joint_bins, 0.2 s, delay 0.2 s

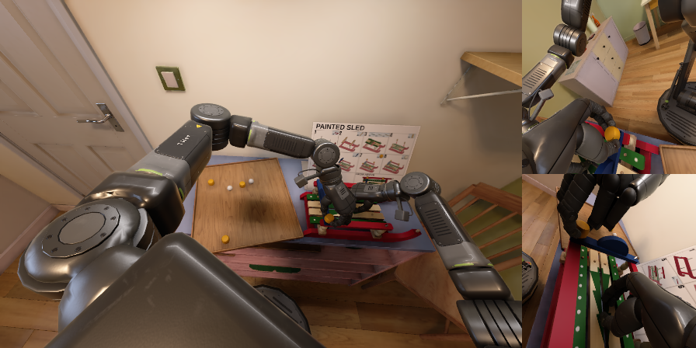R joints 54 16 -51 60 79 -74 -64, 526 -46 79, 1 1 -100, -1 100 1, 16, tips 15 31 123, 24 62 125, 6 62 125, -10 40 66, -22 39 59. L joints 81 30 -97 94 110 -54 -54, 395 13 148, 1 0 -100, 30 95 0, 20, tips 17 -29 124, 24 -64 125, 6 -64 126, -9 -41 58, -21 -39 53. Torso joints 369. Base. Head 34 49. Camera 54 47 658, 54 37 -75, 57 -82 0

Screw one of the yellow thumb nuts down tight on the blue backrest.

128 128 128 128 128 128 128 86 128 128 128 128 128 128 128 128 128 128 128 128 128 128 128 130 99 126 93 130 73 52 13 128 128 128 128 128 128 128 128 128 128 128 128 128 127 127 128 128 128 128 128 128
